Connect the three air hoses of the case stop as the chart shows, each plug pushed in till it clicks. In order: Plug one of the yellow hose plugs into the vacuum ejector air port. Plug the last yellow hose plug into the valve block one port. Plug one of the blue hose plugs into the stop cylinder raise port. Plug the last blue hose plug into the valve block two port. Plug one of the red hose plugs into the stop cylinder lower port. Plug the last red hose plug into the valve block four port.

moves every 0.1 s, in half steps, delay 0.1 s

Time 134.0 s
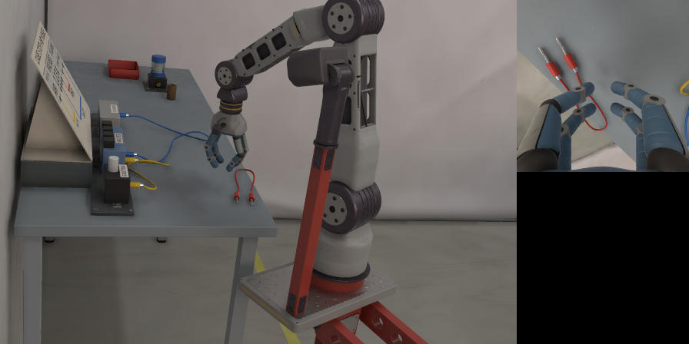C522 R503668674501600505403500525023t518481646i518520646m482519647r482481647e561552619

R579510475497456499500
R558506482499466498500
R540504486499478498500
R521502493500490500500
R506502499500496500500
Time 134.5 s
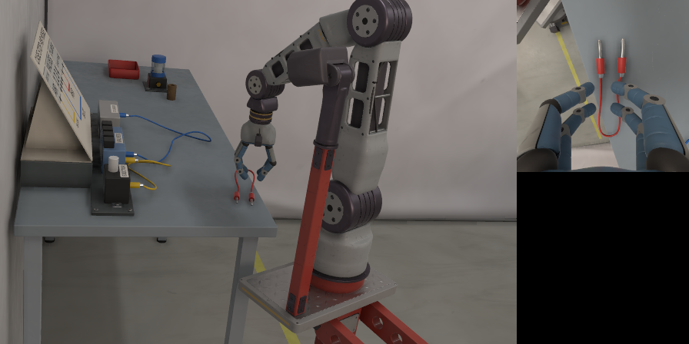C522 R517670670500600504400500498023t518481646i518520646m482519647r482481647e569551612

hold
hold
hold
R499510489
R500520476497500499500
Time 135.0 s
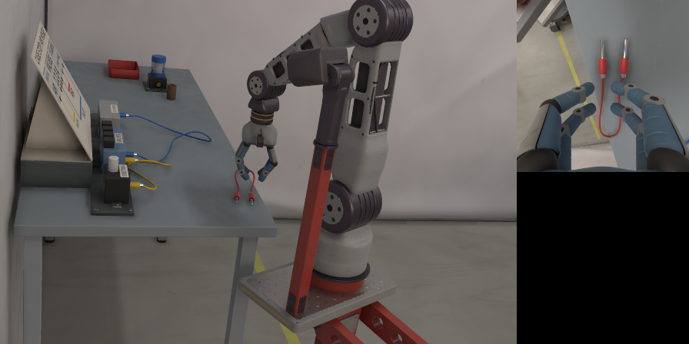C522 R517670670500600504400500497023t518481646i518520646m482519647r482481647e569551612

R502530466
R501534464
R501534473498500501500
R500530485
R501526493
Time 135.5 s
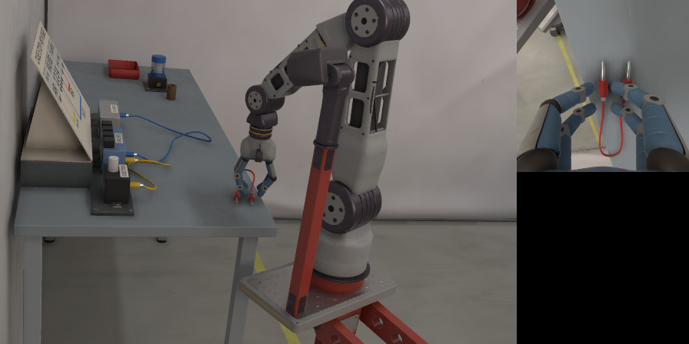C522 R517678662500600502400500497023t518481646i518520646m482519647r482481647e568552613

R501522497
R500512500
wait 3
Ri500500501
hold
hold
R500500500504500500500t500503500i500497500m500497500r500504500
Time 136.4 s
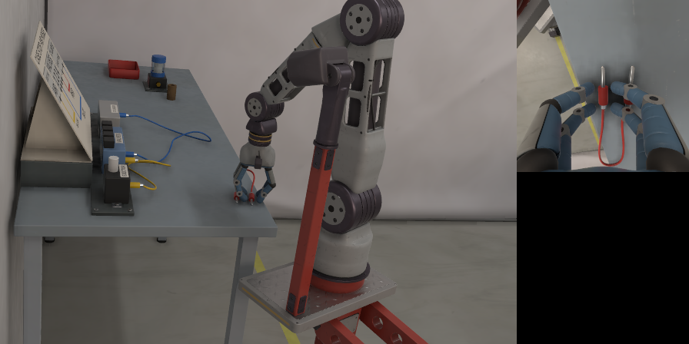C522 R517682661500600502400500497022t518481646i518519647m482519647r482481647e566552615

R500500500509500500500t500505500i500495500m500495500r500505500
R499502498508500498500i500495500r500505500
Rt500505500i500495500m500495500r500505500
Rt500505500i500495500m500495500r500505500
R502504499500500500500t500499500i500500501m500495500r500505500
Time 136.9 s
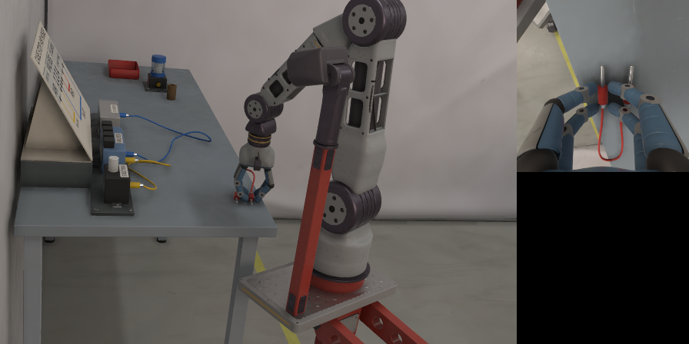C522 R517682661500600507400500497013t518486647i518515646m482514647r482486647e567552614

Rt500499500m500495500r500505500
R503504501m500495500r500503500
Rt500509497i500489496m500490495r500510495
R502504499t500516493i500479490m500481489r500520489
Rt500521490i500472485m500473484r500528483
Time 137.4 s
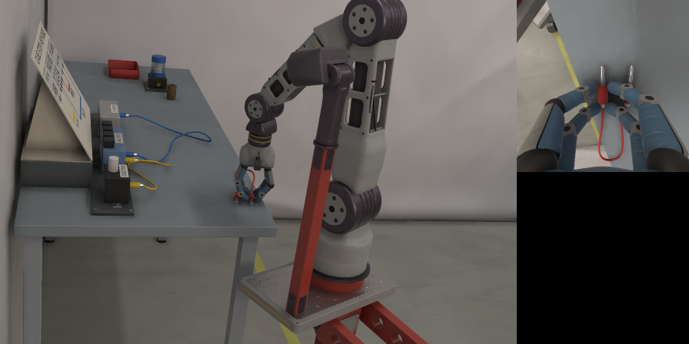C522 R517682661500600507400500497010t518487647i518514646m482509647r482491647e567552614

R502502499
Ri500473486m500475486r500526485
Rr500523487
Rt500517492i500475488m500480489r500520489
R498498501t500519491i500473486m500478487r500523487
R492480502498502501500
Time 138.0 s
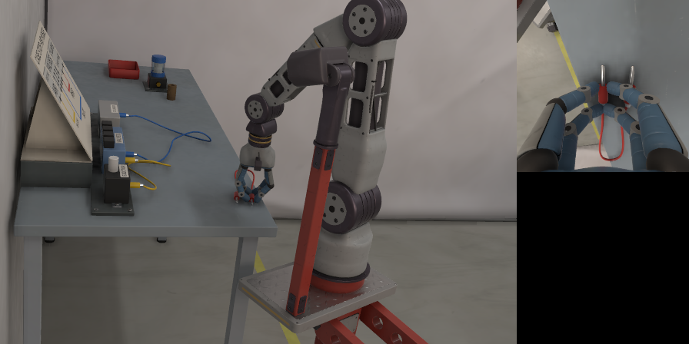C522 R517682661500600507400500497008t519489646i518513646m482506645r482494645e567552614

R480464505498506501500t499516493i500476489m500481490r500519490
R451464514499514503500t499513494i500480491m500485492r500515492
R421476521496524506500m500485493
R402490525494530507500
R395496526494532507500t499514493i500479490m500484491r500517491
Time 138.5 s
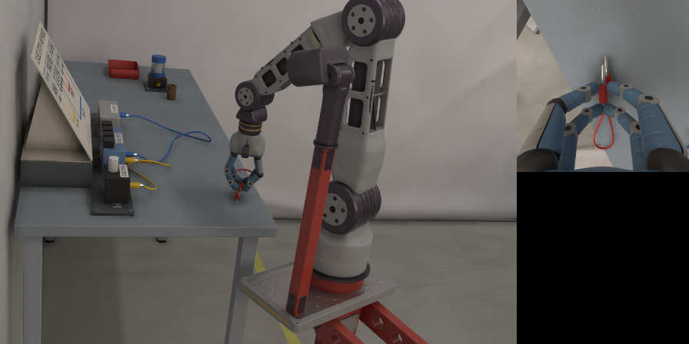C522 R505675664498600505401497511009t519488646i518513646m482506645r482494645e561552618

R393500531497532508500t499516493i500476489m500481490r500519490
R398500538498534510500t499518491i500474487m500479488r500522488
R405498552496536511500t499519491i500472486m500478487r500523487
R414496568496536511500
R430494583498534510500m500477487
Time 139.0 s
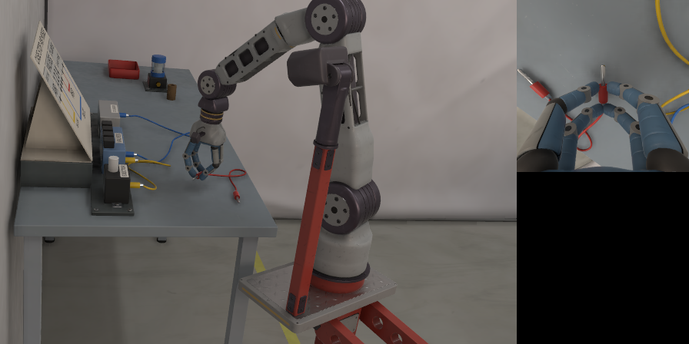C522 R477674675492600502409492541008t519489646i518513646m482506645r482495645e543557631

R443492592501534511500
R452490597501534511500
R458492601501534511500
R460492604502532510500
R459490602502532510500
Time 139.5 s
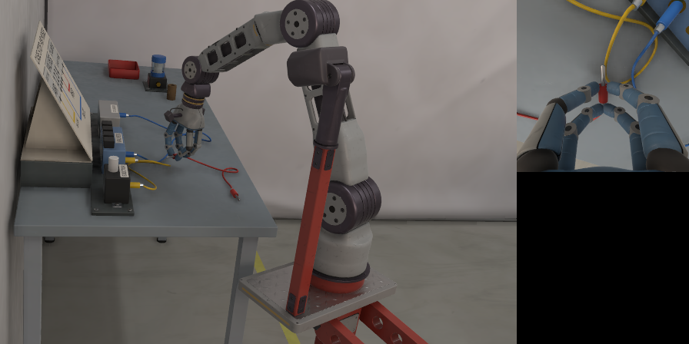C522 R463672701484599505428485568008t519489646i518513646m482506645r482495645e533565645

R458490601502534510500
R461490602502534510500
R459492602504532509500t500517492i500475488m500480489r500521489
R459492602504532509500t500519491i500472486m500477487r500523487
R457492599504532509500
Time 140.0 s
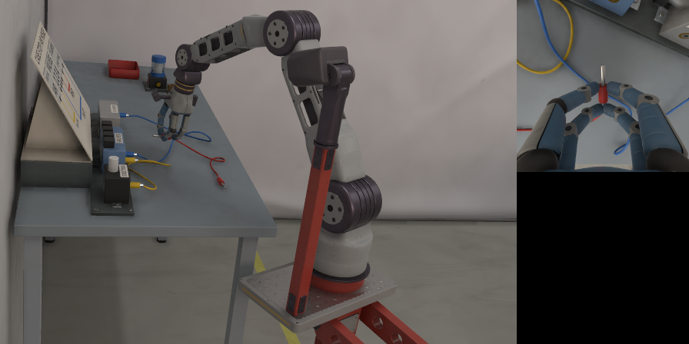C522 R453669726479597511451480585008t519489646i518513646m482506645r482495645e526573656

R457494594506532508500t499519490r500523486
R448508574505526506500
R441522549504520505500
R448526522
R461522502503504501500
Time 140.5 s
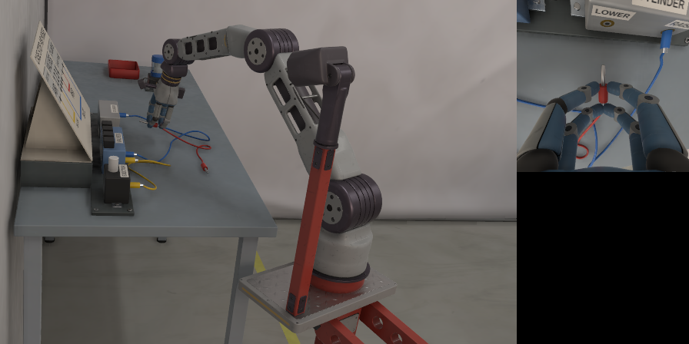C522 R438671749477595520476475594008t519489646i518513646m482506645r482495645e514590670

R481512498t499517492i500475488m500480489r500520489
R493506499501500502500t499514494i500479491m500485492r500516492
hold
hold
Rm500484492
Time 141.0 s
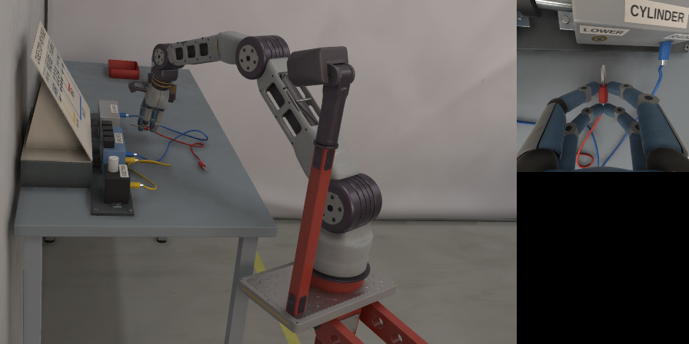C522 R434673749477595521477474594009t519489647i518513646m482506645r482495645e513592670

hold
hold
R492500497501500493500
R487498495504502485500
R481498493505502482500
R481498493505504482500
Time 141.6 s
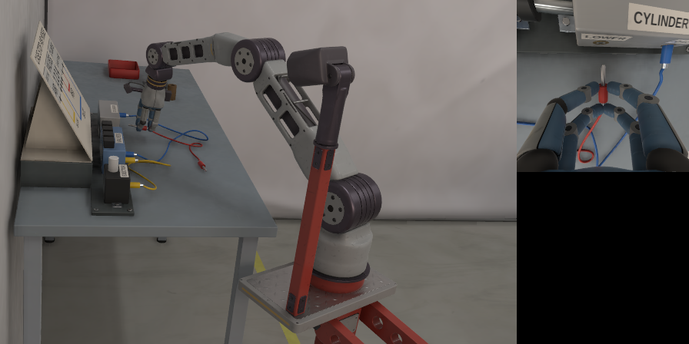C522 R432673748483596522476474594009t519489647i518513647m482506645r482495645e510594669

R479502492506504480500
R480500494506502480500
R478498495504502485500
R478500495502502490500
R480500494
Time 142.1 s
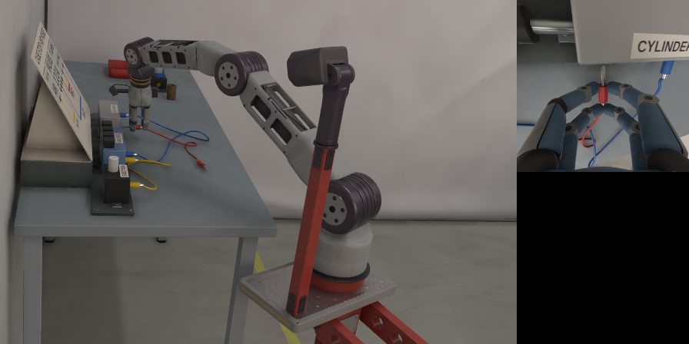C522 R427673746499596527475474593009t519489647i518513647m482506645r482495645e501604669

R482500495
R488498499
hold
hold
R500502500
hold
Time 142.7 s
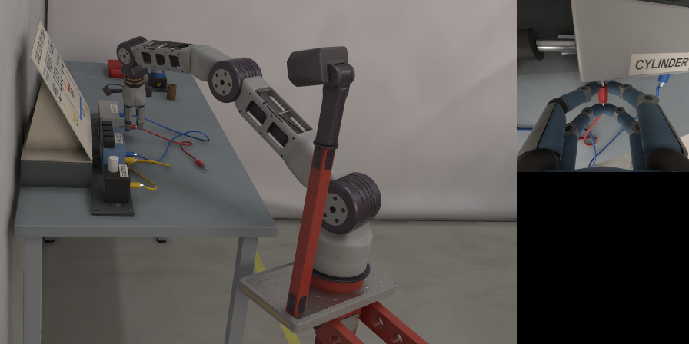C522 R424673745500596527474474593008t519488647i518513646m482506645r482495645e497609669

R493500499
R488500497
R485500496
R482500495t500516493i500477489m500481490r500519490
Rt500519491i500474487m500479488r500521488
R489500496t500521490i500472485m500476486r500524486
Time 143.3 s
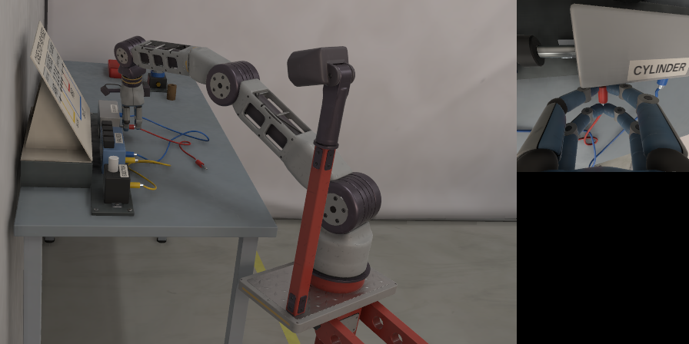C522 R423673745501596527475474593008t519488647i518513646m482506645r482494645e496611670

hold
hold
R497500499t500520490
R500500500t500514493i500479490m500484491r500516491
Rt499503498i500493497m500499498r500500498
R503500501t499495500i500504500m500510501r500489501
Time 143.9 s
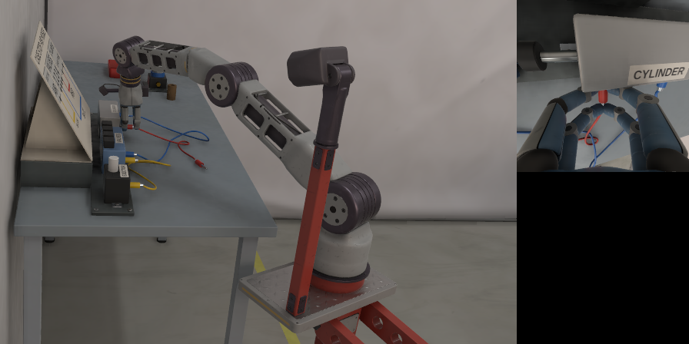C522 R422673745500596527474474593008t519489647i518513646m482506645r482494645e496612669

R512500503t499494500i500505500m500513502r500487501
R525500506500502500500t500494500i500505500m500513502r500487502
R535500508t500497500m500506501r500494501
R540500510500504500500i500501500m500501500r500499500
R535500510t500501500r500501500
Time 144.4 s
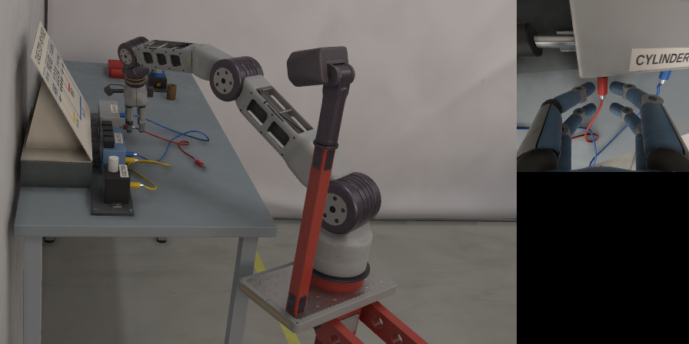C522 R426673746501596527475474593021t518481647i518518646m482519647r482481647e499606669

R526500508499502498500
R512500503
hold
hold
hold
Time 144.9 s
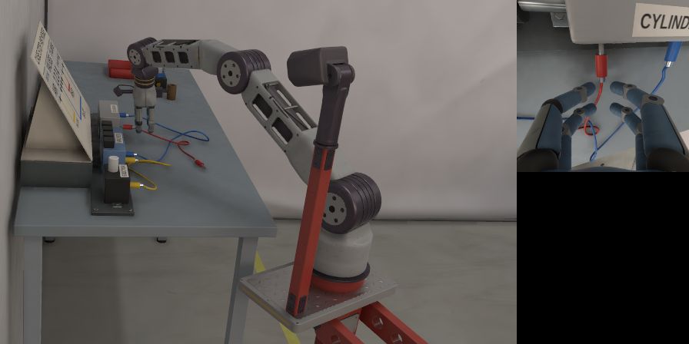C522 R432673747502596527477475594020t518482647i518518647m482518647r482482647e502602669

Rt500504500i500497500m500497500r500503500
Rt500505500i500495500m500495500r500505500
Rt500505500r500505500
Rt500505500i500495500m500495500r500505500
Rt500505500i500495500m500495500r500505500
Rt500505500i500495500m500495500r500505500
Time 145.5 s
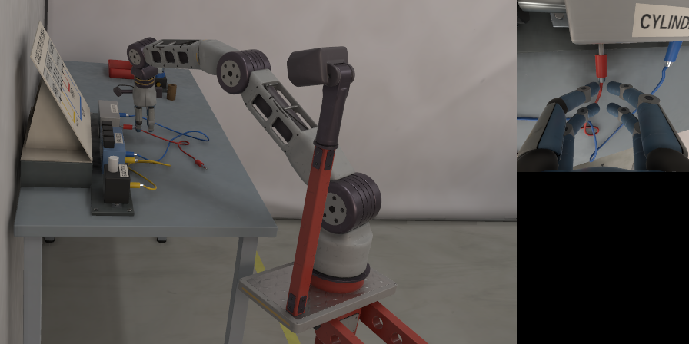C522 R432673747502596526477475594008t518489647i518513647m482513647r482488647e502603669

R498500501t500505500i500495500m500495500r500505500
Rt500505500i500495500m500495500r500505500
Rt500506500i500495500m500495500r500505500
Rt500507499i500494500m500495500r500505500
Rt500503498i500493499m500494499r500506499
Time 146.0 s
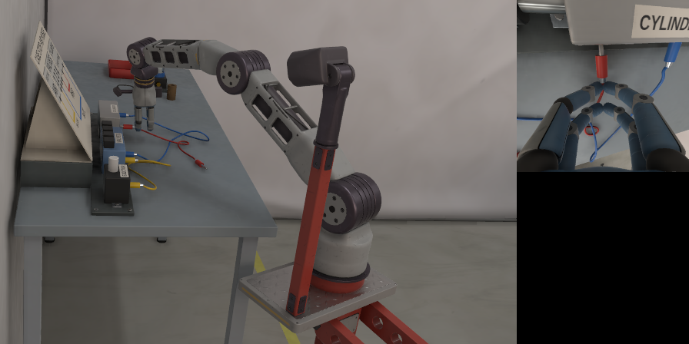C522 R432673747502596526477475594000t518493648i518508648m482507647r482493647e502603669

R497500499t500503498i500492499m500493499r500507499
R492500497t500515493i500482491m500483491r500517491
R483500492t500526486i500470480m500469480r500531480
R478500490t500533479i500461469m500460469r500540469
R473500488t501530480i500462470m500461470r500539470
R466500487501500502500i500462471m500462471
